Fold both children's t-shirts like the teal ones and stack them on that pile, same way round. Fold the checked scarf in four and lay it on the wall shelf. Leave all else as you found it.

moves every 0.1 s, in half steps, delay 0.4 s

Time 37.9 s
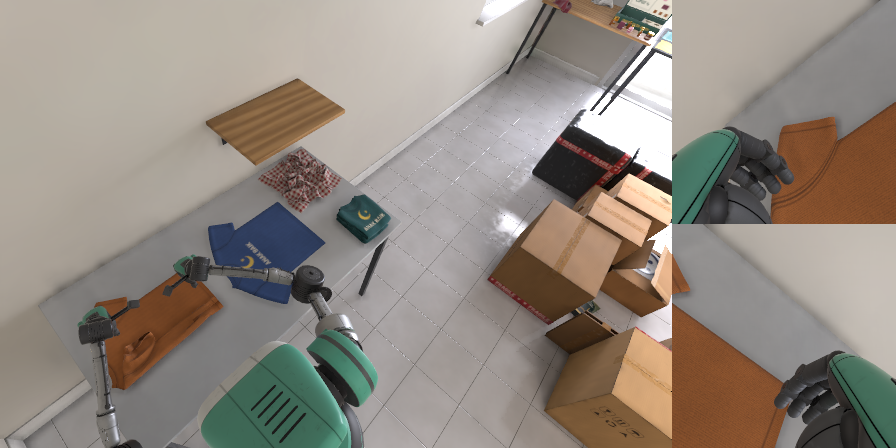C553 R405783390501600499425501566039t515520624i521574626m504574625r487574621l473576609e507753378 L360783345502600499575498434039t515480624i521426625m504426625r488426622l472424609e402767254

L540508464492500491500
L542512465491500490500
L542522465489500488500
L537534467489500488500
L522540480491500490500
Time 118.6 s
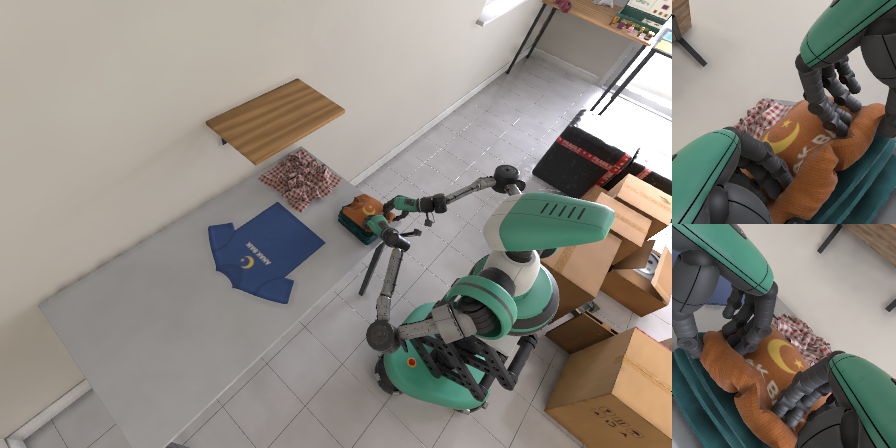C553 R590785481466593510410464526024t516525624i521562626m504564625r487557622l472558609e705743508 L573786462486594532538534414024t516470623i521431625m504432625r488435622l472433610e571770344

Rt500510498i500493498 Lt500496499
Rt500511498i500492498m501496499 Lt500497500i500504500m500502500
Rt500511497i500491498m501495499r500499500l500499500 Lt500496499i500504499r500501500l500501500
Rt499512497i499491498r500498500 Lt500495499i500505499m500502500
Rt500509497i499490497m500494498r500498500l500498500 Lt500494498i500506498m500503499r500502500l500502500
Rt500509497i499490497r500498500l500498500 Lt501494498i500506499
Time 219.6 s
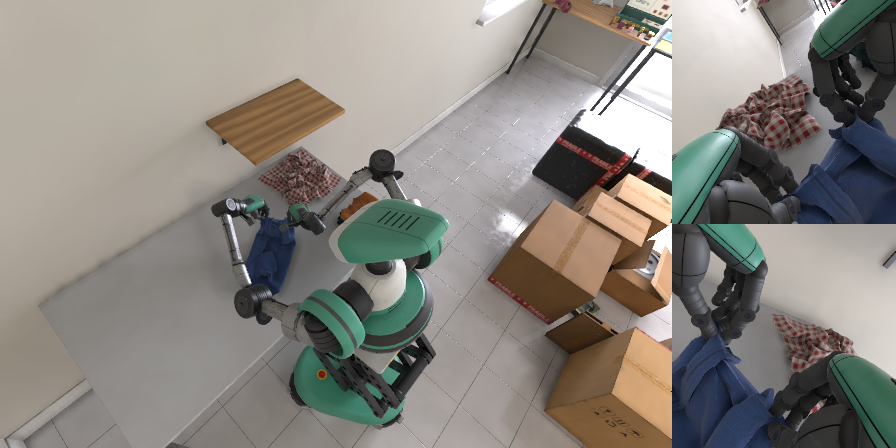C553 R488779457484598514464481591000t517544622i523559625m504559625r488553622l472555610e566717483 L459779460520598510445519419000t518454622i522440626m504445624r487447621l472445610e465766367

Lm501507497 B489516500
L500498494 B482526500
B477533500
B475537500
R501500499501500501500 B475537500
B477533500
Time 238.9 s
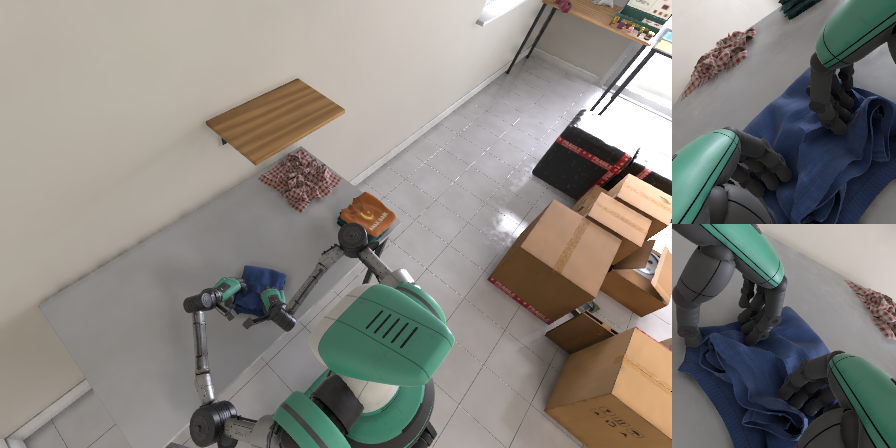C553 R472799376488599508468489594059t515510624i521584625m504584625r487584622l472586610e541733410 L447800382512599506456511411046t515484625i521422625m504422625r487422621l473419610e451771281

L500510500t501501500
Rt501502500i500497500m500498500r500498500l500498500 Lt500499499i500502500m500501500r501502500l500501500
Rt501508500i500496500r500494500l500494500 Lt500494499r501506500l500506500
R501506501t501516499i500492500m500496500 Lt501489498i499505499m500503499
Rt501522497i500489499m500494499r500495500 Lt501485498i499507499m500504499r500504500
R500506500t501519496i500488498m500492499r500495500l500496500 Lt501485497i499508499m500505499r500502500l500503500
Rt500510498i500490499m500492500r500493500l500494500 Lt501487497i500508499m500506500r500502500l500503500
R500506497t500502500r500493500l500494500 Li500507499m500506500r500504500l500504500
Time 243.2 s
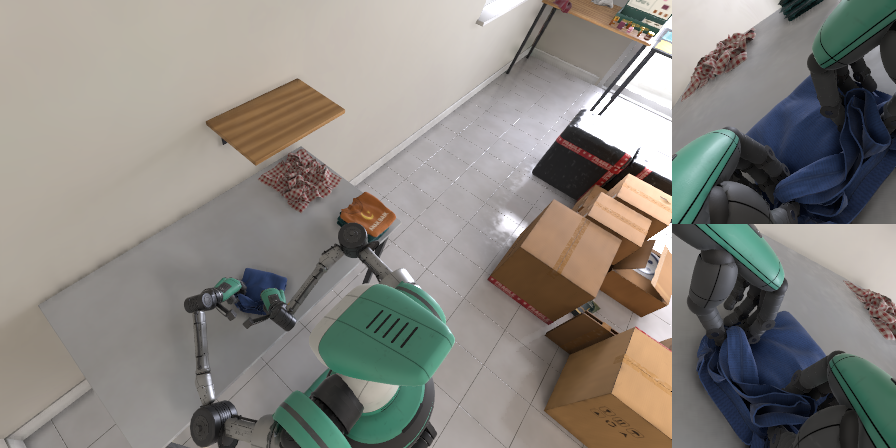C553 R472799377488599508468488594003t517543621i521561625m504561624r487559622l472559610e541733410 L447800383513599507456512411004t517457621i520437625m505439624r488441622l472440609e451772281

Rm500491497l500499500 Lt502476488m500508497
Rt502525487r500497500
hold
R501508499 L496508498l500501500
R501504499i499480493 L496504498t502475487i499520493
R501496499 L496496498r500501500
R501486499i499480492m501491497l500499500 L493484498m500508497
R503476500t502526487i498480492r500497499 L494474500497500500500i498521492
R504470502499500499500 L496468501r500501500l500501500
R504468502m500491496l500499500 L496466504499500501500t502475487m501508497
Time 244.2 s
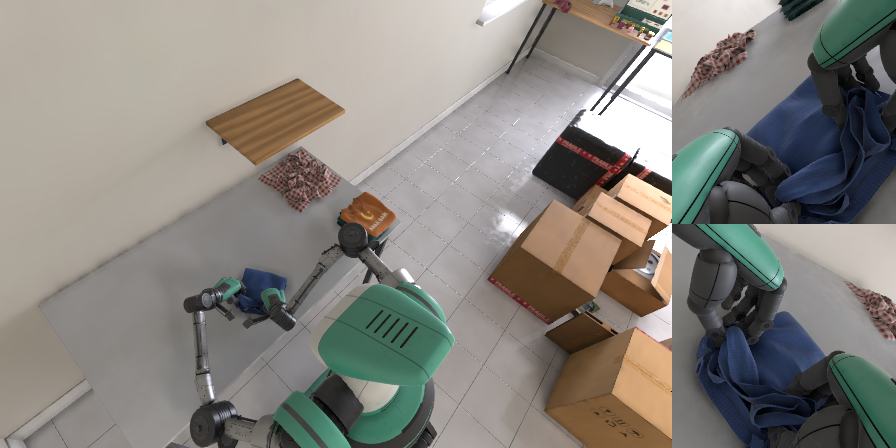C553 R472798376488599508468489594003t517543622i521561626m504560625r487557622l472557610e541733410 L447800382513599506456511411003t517457622i522437626m504440624r488443622l472442609e451771281

R504470504499500499500t503527486i500479492 L496468504
R504470507m500490496 L497468505
R505470509e511480506 L497468508i499522492
R507472510i499478491r501498500l500499500 L498470510t502474486
R505476509 L500476508i498522492r500501500
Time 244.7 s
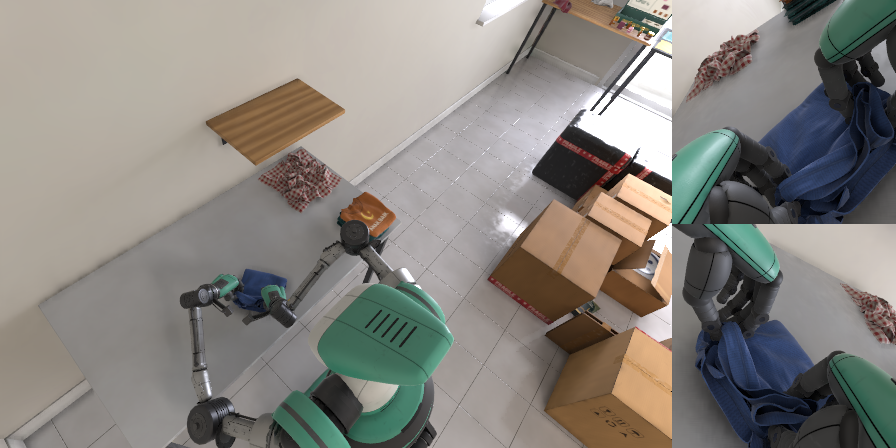C553 R473791377489599507468490594002t516543622i519561626m504559625r487555622l472556610e543730412 L446792383512599504456510411002t517457622i521437626m504441624r488445622l472443609e449768284

R504484507 L500484506l500501500
R501492504r500498499 L498490504
Rt502528485 Lm500508497
hold
Lt502473486
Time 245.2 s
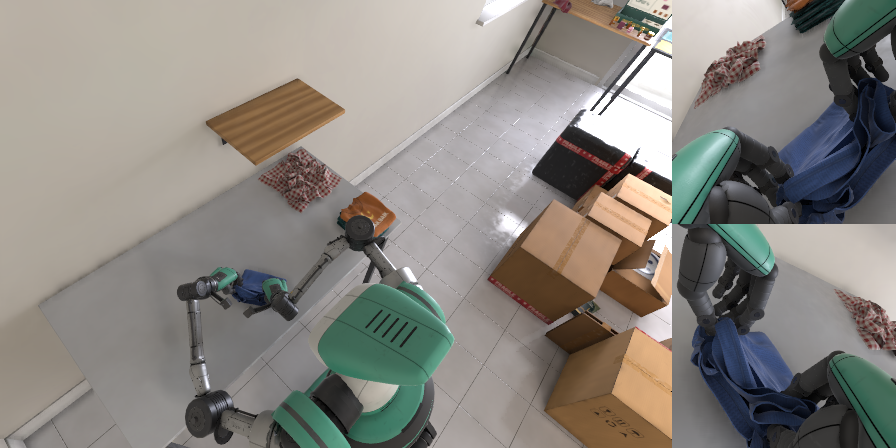C553 R474784379489599506468490594002t517543622i522560626m504559625r487555622l472555610e545726413 L445785385512599504456509411002t518457622i524438626m504441624r488445622l472443609e448765286

hold
R501492501500502500500 L500490503500502500500
R503480506 L502478509501504499500i498523491r500501500
R502466511503504500500 L502464514501506499500m501508496l500501500
R502458514503506500500e506466500 L502456517503508500500
R502454517503506500500e509450498 L505452517504510499500
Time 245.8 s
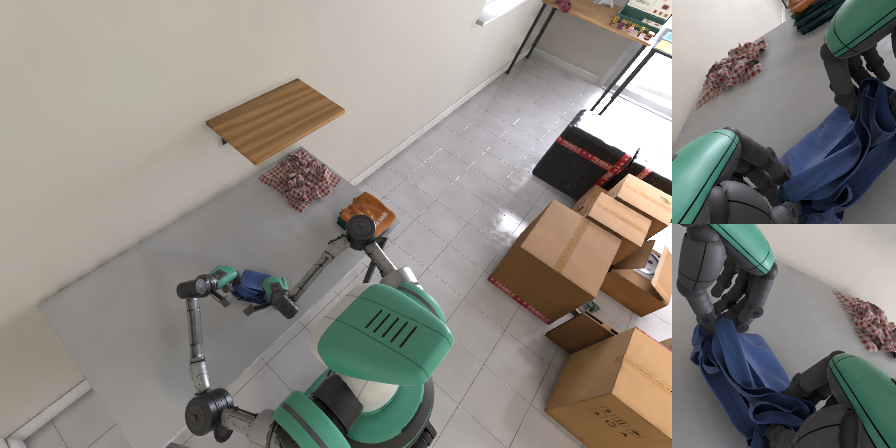C553 R474783380489599506468490594002t517543622i522560626m504559625r487554622l472555610e546726413 L445784385512599504456509411002t517457622i522438626m503442625r488446622l472444609e448764287

R502454517504506502500e511454498 L502452514503508497500
R501452516e510454493 L502448509503508497500
R501452516503502500500e514452495 L501450504504506499500
R502450517504494502500e523464501 L500450500504496499500
R500450518505482503500e533474510 L500450494504482499500
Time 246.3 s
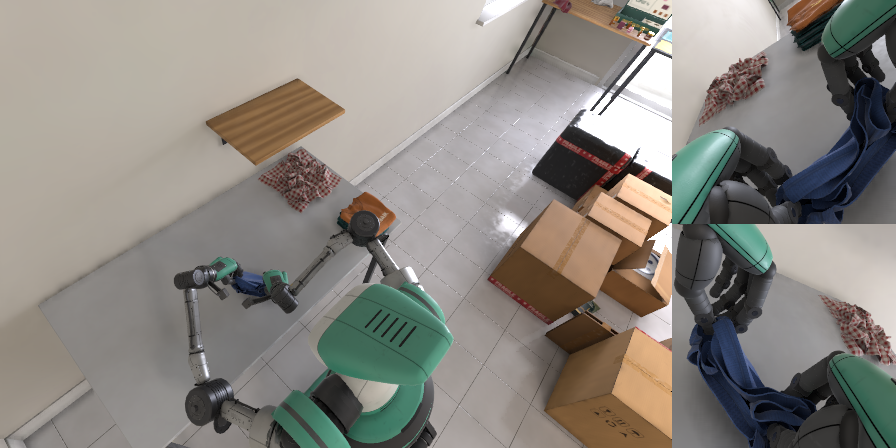C553 R474773383489599509472488595002t517543622i522560626m504559625r487554622l472555610e548716413 L446773390514599506450512414002t518457622i522438626m504442624r488447622l472445609e448758295

R500450518505476503500e540482512 L500448492506476497500
R500448518504476502500e545482514 L502448490506476497500
R502450517504476502500 L502450490506476497500
R502454514505474503500 L501454489504474496500
R499458511505474503500e539506516 L502460487503474497500
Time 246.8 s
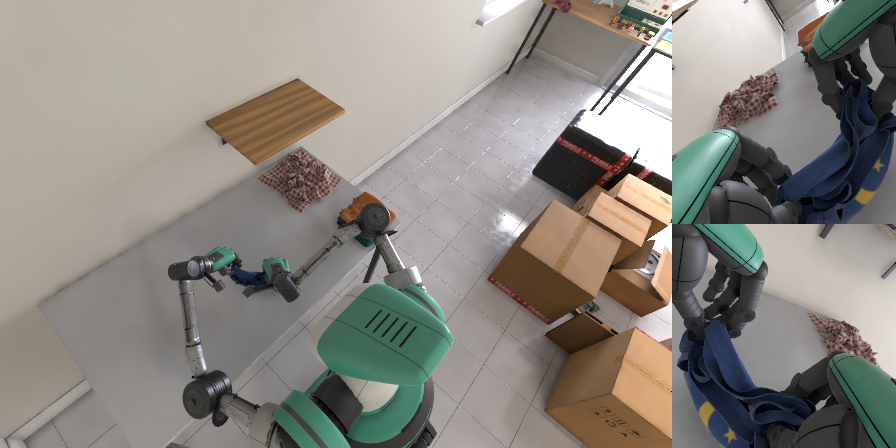C553 R474761388486598512468484593002t517543622i522560626m504559625r487554622l472555610e554708414 L446761390515598510453515413002t518457622i522438626m504442624r488447622l472445609e447754295

R500464508503476503500 L504464486504476499500
R500468506503476503500 L505468485506476500500
R501470504503474503500 L507470481504476499500
R501470504503474503500 L510470478504476499500
R503472506503476503500 L510472478504476499500
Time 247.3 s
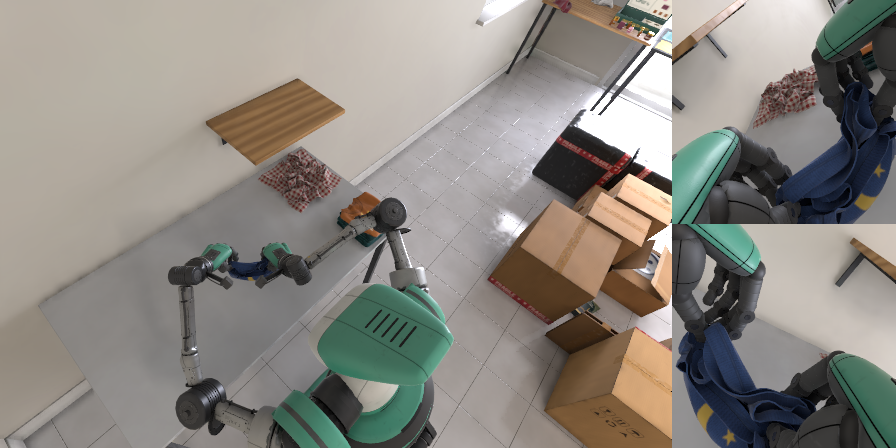C553 R474748392481597513447479582002t518543622i522561626m504559625r487554622l472555610e565706417 L446748388514597517475520405002t517457622i522438626m504442624r488447622l472445609e444753290

R501474504503476503500 L512474478503476500500
R500478503503474503500 L512478478503474500500
R500482503503474503500 L511482479503474500500
R500484503501476504500 L511486479503476500500
R498488504500476503500 L511488482501476499500
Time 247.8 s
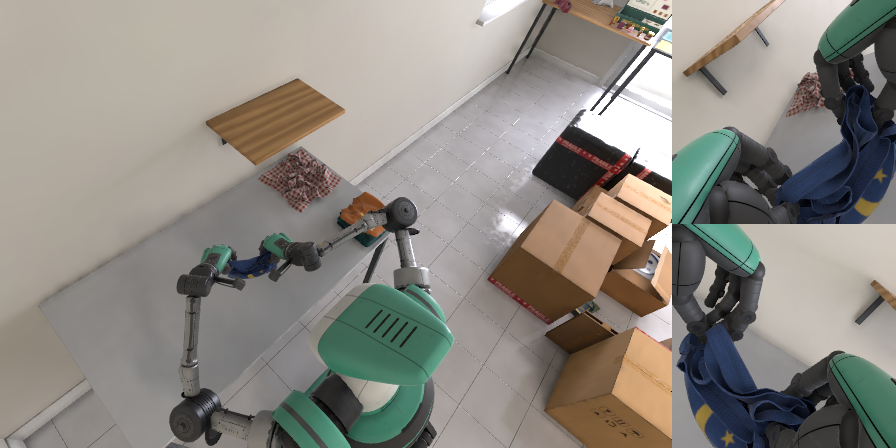C553 R474740394476597510430476567002t518543622i522561626m504559625r487553622l472555610e574707420 L448740383509596525497525403002t516457622i522438626m504441625r488447622l472445609e443753283

R494490505500474500500 L511490485501474499500
R493492507500474500500m501490496e517504501 L511490485500474500500
R494494505499476501500 L511492485499476501500
R496494504499480501500r500499500 L511494488500480500500
R496496504500484500500i498477491l500499500 L508498490500486500500e496490496
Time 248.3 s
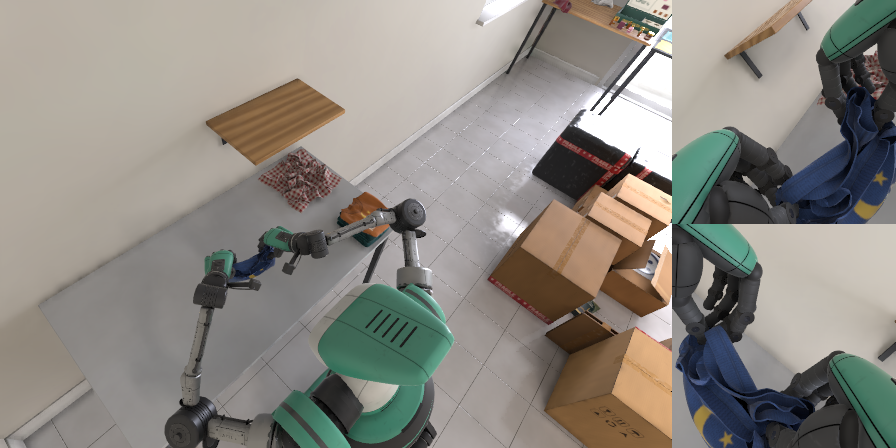C553 R474735395472596505416473546001t519543622i522561626m504559625r487553622l472555610e582711422 L451735377502596529523528407002t515456622i522438626m503441625r488447622l472445609e441751278

L503500495500492500500
hold
L500498500
Rr500499500
hold
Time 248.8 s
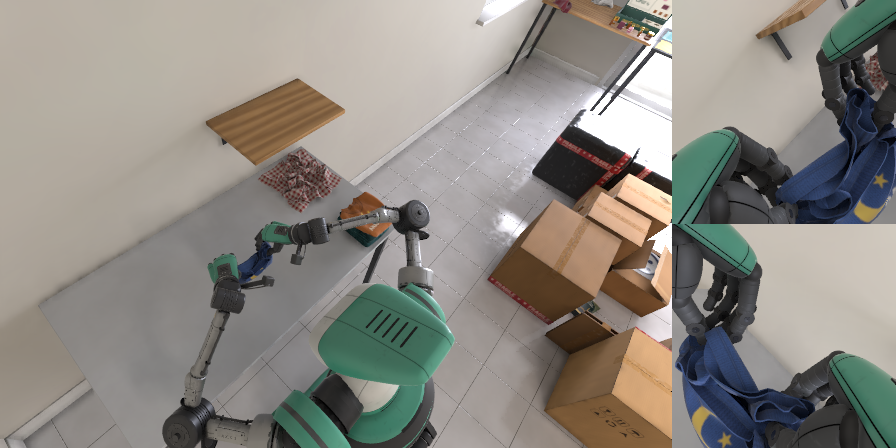C553 R472734396471596500409473530001t519543622i520561626m504558625r487553622l472555610e585712422 L453734374497596529539528412002t514456622i522438626m503441625r488447622l472445609e441749278

Rt502528485 B500497500
B499492500
B498486500
B497481500
R504498502 B496475500
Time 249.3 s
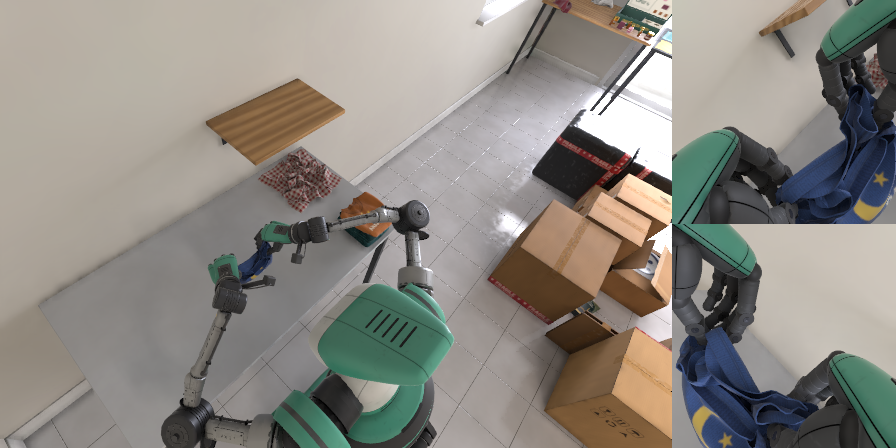C553 R472734396471596500408473529001t517543622i516560626m504558625r487552622l472554610e585713422 L453734374496596529540528413002t514456622i522438626m503441625r488447622l472445609e441749278

B495469500
B495464500
B494460500
B494455500
B493451500
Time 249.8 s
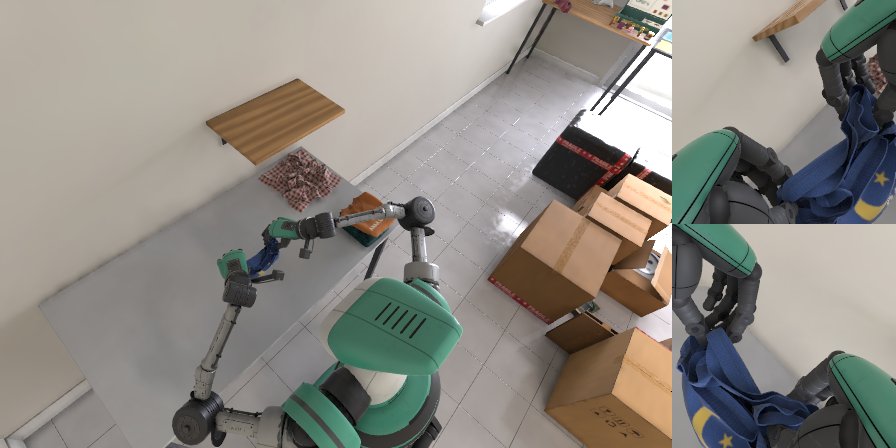C553 R478734401472596500408473529001t517544622i516560626m504558625r487552622l472554610e591713428 L459734379497596529540528413002t514456622i522438626m503441625r488447622l472445609e447749283

B493448500
B492445500
B492442500
B491441500
B491440500
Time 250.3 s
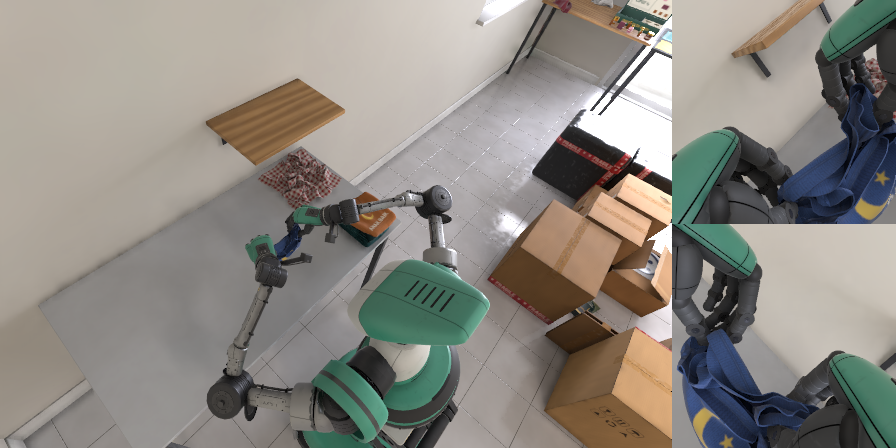C553 R498734418472596500408473529001t517544622i516560626m504558625r487552622l472554610e613712447 L479734396497596529540528413002t514456622i522438626m503441625r488447622l472445609e469749302

B491438500
B491438500
R501500501 B491439500
B491440500
B492441500
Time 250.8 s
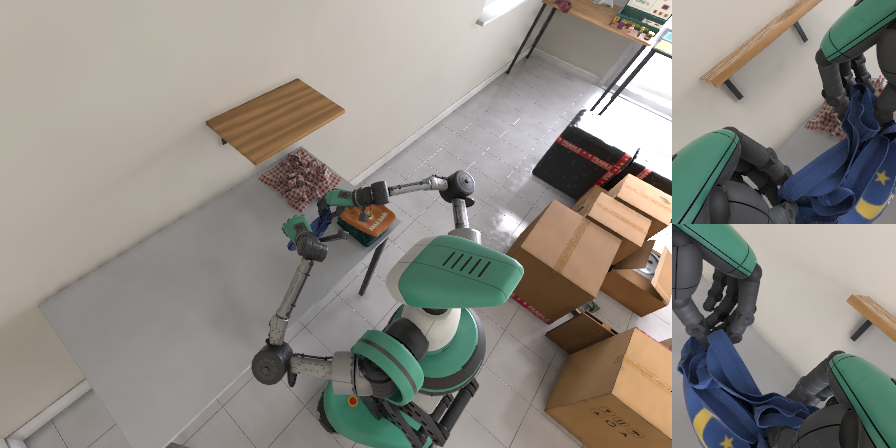C553 R521734437471596500408473529001t517544622i516560626m504558625r487552622l472554610e634712463 L502734415496596529540528413002t514456622i522438626m503441625r488447622l472445609e490749319

B492444500
B492447500
B493450500
B493453500
B494457500
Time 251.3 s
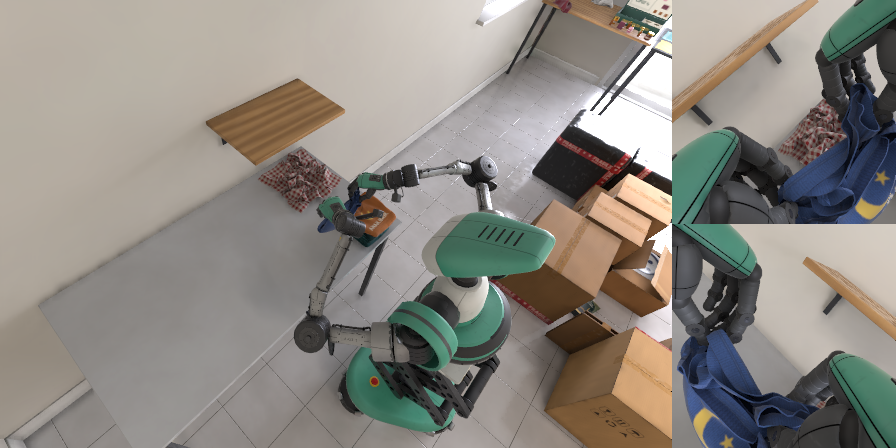C553 R547734458471596500408473529001t517544622i516560626m504558625r487552622l472554610e660713485 L528734437496596529540528413002t514456622i522438626m503441625r488447622l472445609e515749340

B494462500
B495467500
B496472500
B497478500
B498483500
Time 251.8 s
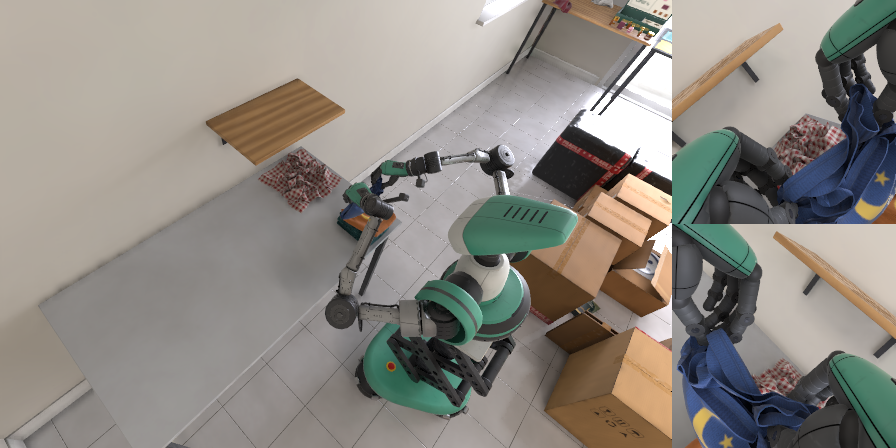C553 R568734476471596500408473529001t517544622i516560626m504558625r487552622l472554610e680713502 L549734454496596529540528413002t514456622i522438626m503441625r488447622l472445609e536749358

B499489500
hold
hold
hold
hold
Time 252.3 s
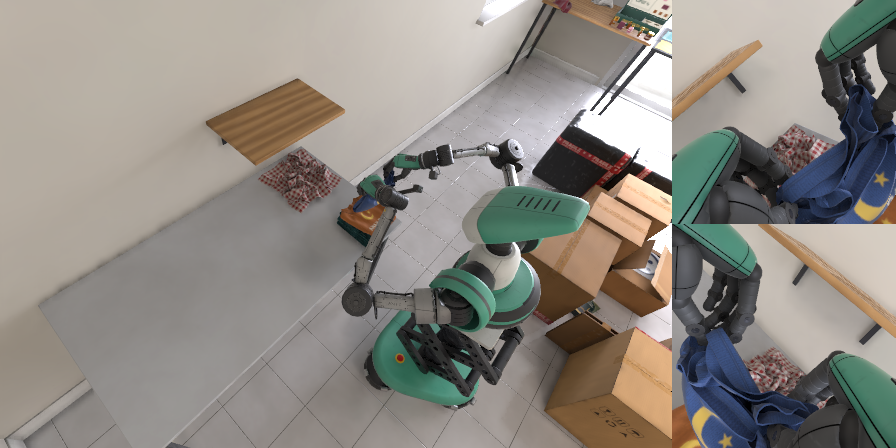C553 R579734485471596500408473529001t517544622i516560626m504558625r487552622l472554610e692713512 L560734464496596529540528413002t514456622i522438626m503441625r488447622l472445609e547749367

hold
R510500493499500499500 L510500493497500500500
R517500482499500496500 L518500484496498498500
R524500473498502491500 L525500474493498495500
R529500469496502490500 L531500469490498495500
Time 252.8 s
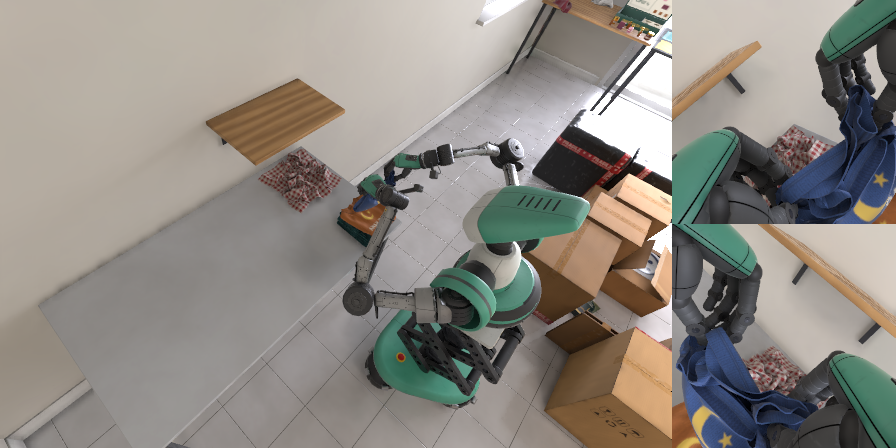C553 R579734485472596500408473529001t517544622i516560626m504558625r487552622l472554610e692713512 L560734464496596529540528413002t514456622i522438626m503441625r488447622l472445609e548749368

R529504469496502490500 L531502469490498495500
R528506472496502490500 L530506473490498495500
R525508474498502489500 L525508477488498495500
R522508480498502489500 L521508481488498495500
R517510482496502490500 L518510484490500495500e497492497
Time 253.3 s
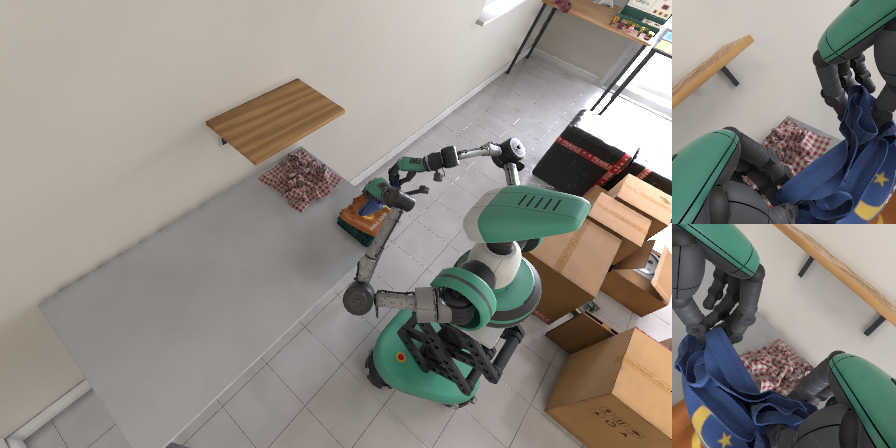C553 R585734480477597498407479531001t517543622i516560626m504558625r487552622l472554610e693711512 L566734458499597523542522412002t514456622i522438626m503441625r488447622l472445609e548748367

R515514487496502490500 L515514487492500497500e496488490
R512526489496500490500 L513526488492500497500e497490481
R510536491498500491500 L513536491493500495500e498502480
R509540492499500493500e500508503 L507540493493500495500m501510496
R506538495497500494500e499506501 L504538496493500495500
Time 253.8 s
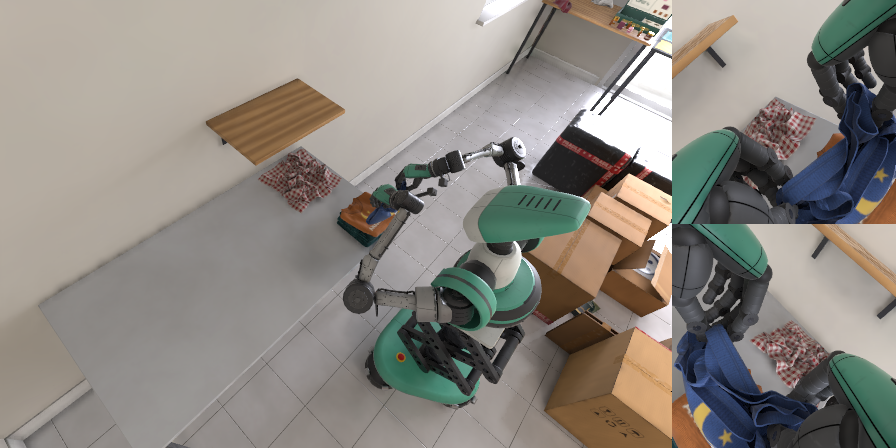C553 R591737474486599495406489533001t517543622i516560626m504558625r487552622l472554610e692710512 L572737452503599514544511411002t514457622i522439626m503441625r488447622l472445609e547746367

R497528503497500494500e496504501 L497528503495500497500
R490520509497500494500 L490520509495500497500t505472485
R481516517497500494500 L481518517495500497500
R472512525497500494500 L472510525496500498500
R466512528497500494500 L467510529496500498500
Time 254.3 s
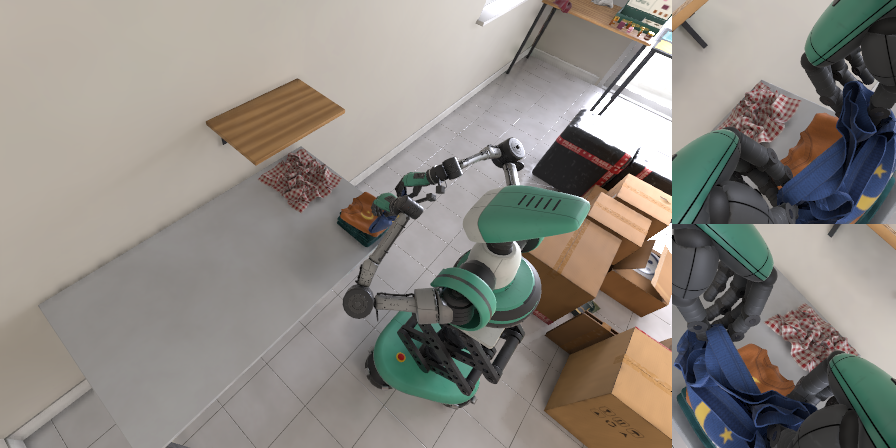C553 R594746472493600493406496533001t517543622i516560626m504558625r487552622l472554610e692712512 L575746450506600508545504411002t514457622i522439626m504441625r488447622l472445609e547747364

R464512529499500496500 L466512531496500498500
R469514528499500496500 L467514527496500498500
R472516525500500494500 L470516524495498497500
R475518523499500493500 L475518523495498497500
R475520523497500494500e482500498 L476520521495500497500
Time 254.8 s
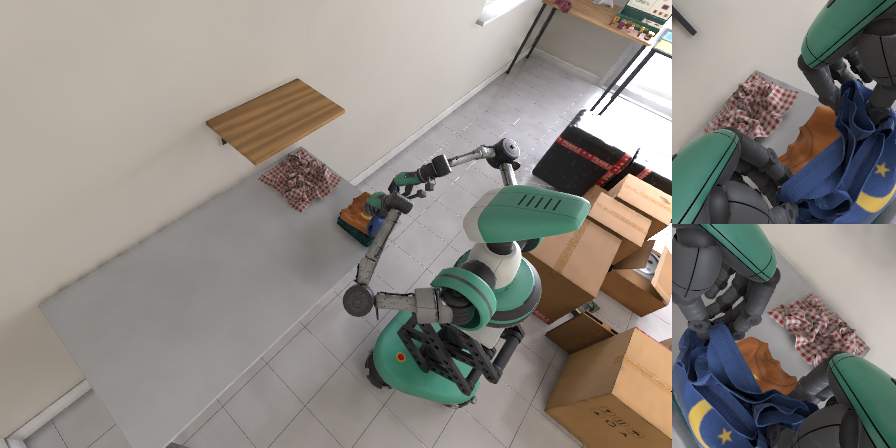C553 R587751477499600490406502533001t517543622i516560626m504558625r487552622l472554610e686714512 L568751456509600502544498410002t514457622i522439626m504441625r488447622l472445609e548749367

R476522521497502494500 L476520521493500498500
R476522521497502494500 L476522521493500498500
R478524520499500493500 L476522521495500497500
R478524520499500493500 L479524522495500497500
R478524520497500494500 L478524520495500497500
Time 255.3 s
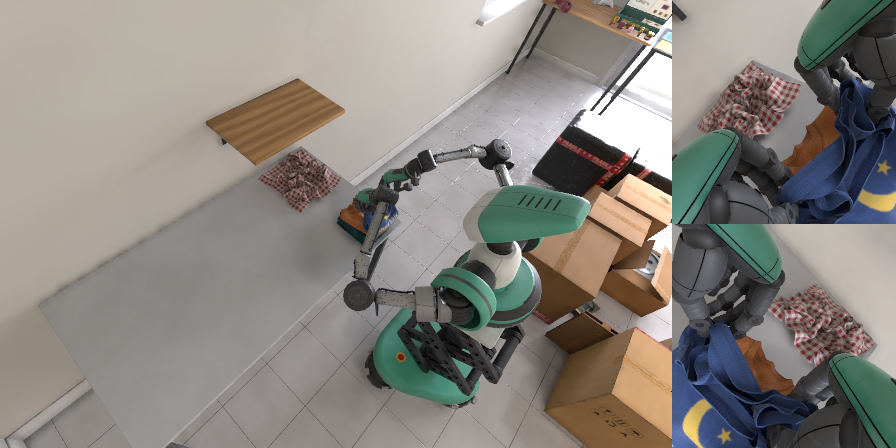C553 R580755484504599489406508533001t517543622i516560626m504558625r487552622l472554610e680715512 L561755462511599497545492411002t514457622i522439626m504441625r488447622l472445609e549749370

R479524519497500494500 L479524519495500497500
R479526519499500493500 L479526519493500498500
R479526519499500493500 L479526519493500498500
R479528519498500491500 L481528517493500495500
R481528517498500491500 L481528517493500495500
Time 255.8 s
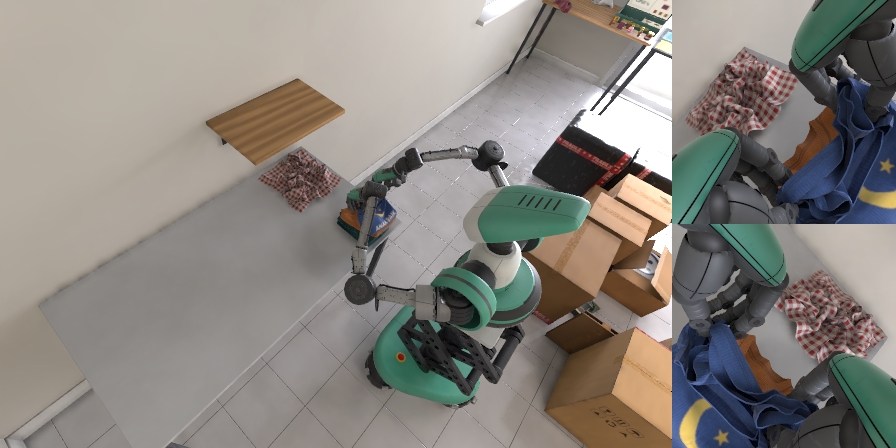C553 R574762489511598486407515533001t517543623i516560626m504558625r487552622l472554610e674717511 L555762468515599491544485411002t514457622i522439626m504441625r488447622l472445609e550750375

R485524513 L486522515495500497500
R491516508500500497500 L490514509
R497506505 L496508504499500501500
hold
hold
